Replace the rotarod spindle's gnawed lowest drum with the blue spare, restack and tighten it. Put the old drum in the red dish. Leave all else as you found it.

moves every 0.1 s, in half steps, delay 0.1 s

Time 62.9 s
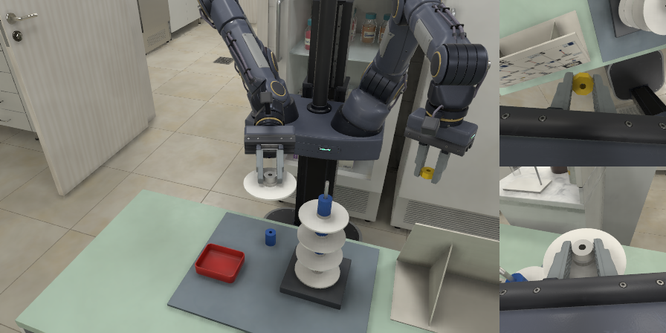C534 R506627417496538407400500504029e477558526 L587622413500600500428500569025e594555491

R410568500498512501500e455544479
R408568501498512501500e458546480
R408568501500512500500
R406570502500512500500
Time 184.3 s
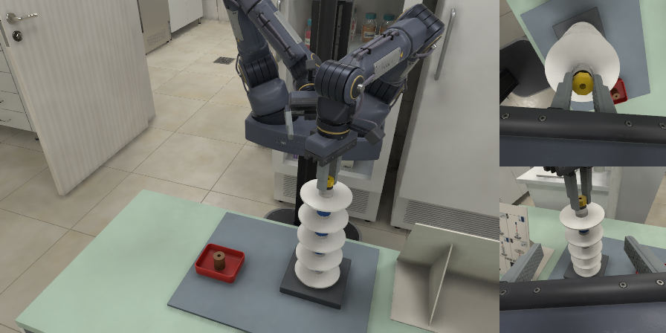C534 R538623458502538407400500498110e489546541 L539632421500600500421500439025e593567478

L501502502500580500500
L501502502500558500512
L501502502500530500500
L501502502500512500500
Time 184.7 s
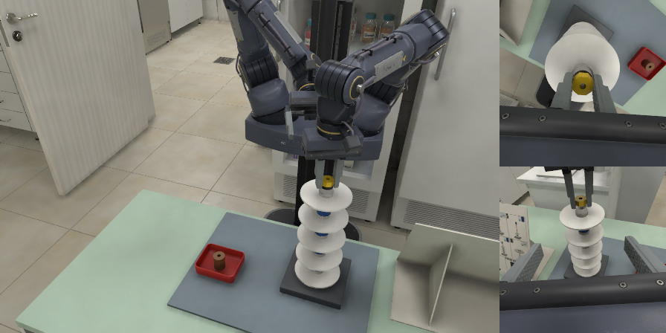C534 R538623458502538407400500498110e489546541 L539632421500600500400500495025e595570476

hold
hold
hold
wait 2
L499498503500454500500
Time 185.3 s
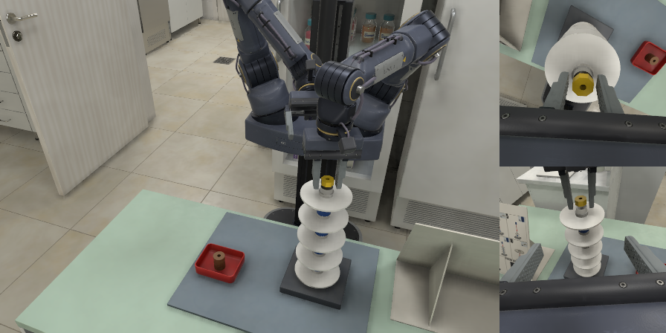C534 R538623458502537407400500498110e489546541 L539632421500600500400500500037e595570476

L499498503500410500500
L500498504500392500500
L501498504500390500500
L501496502499392498500
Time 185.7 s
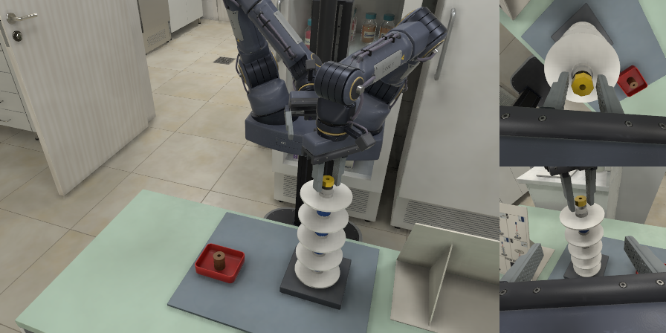C534 R538623458502537407400500498110e489546541 L539632421500600500414500449037e593568477

L501496502499390498500
L501498502500388500500
L501498502500392500500
L501498502500390500500
